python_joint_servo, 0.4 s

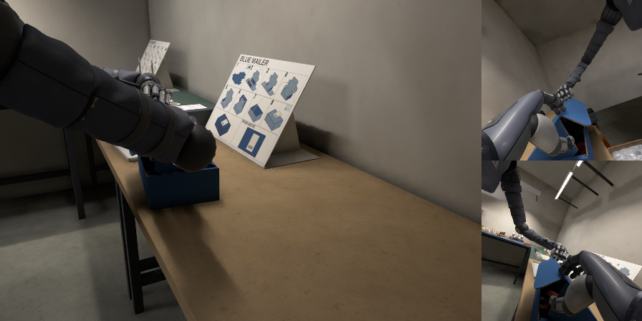R joints 50 51 -86 81 -9 57 74, 441 -121 943, -18 73 -66, 23 68 69, 50, tips 15 15 124, 21 78 125, 4 81 125, -13 80 122, -27 82 110. L joints 23 32 -34 78 124 -73 -78, 449 80 943, -23 -72 -65, -19 69 -70, 50, tips 15 -14 124, 24 -79 126, 6 -80 125, -10 -40 66, -21 -39 60. Torso joints 801. Base. Camera 343 -860 1170, 33 88 -34, 94 -35 1
right.servo_j([0.871, 0.897, -1.506, 1.414, -0.153, 0.997, 1.300])
right.gripper.move(0.050)
right.move_thumb(0.015, 0.015, 0.124)
right.move_index(0.021, 0.078, 0.125)
right.move_middle(0.004, 0.081, 0.125)
right.move_ring(-0.013, 0.080, 0.122)
right.move_little(-0.027, 0.082, 0.110)
left.servo_j([0.402, 0.552, -0.590, 1.354, 2.172, -1.273, -1.359])
left.gripper.move(0.050)
left.move_thumb(0.015, -0.014, 0.124)
left.move_index(0.024, -0.079, 0.126)
left.move_middle(0.006, -0.080, 0.125)
left.move_ring(-0.010, -0.040, 0.066)
left.move_little(-0.021, -0.039, 0.060)
torso.move(0.801)
base.move(0.000, 0.000, 0.000)

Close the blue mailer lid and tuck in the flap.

right.servo_j([1.076, 0.903, -1.707, 1.499, -0.367, 0.869, 1.520])
right.gripper.move(0.049)
right.move_thumb(0.015, 0.014, 0.124)
right.move_index(0.020, 0.077, 0.125)
right.move_middle(0.004, 0.079, 0.125)
right.move_little(-0.027, 0.082, 0.109)
left.servo_j([0.514, 0.612, -0.735, 1.437, 1.976, -1.249, -1.179])
left.move_thumb(0.016, -0.014, 0.124)
left.move_index(0.024, -0.078, 0.126)
left.move_middle(0.006, -0.079, 0.125)
left.move_ring(-0.010, -0.041, 0.066)
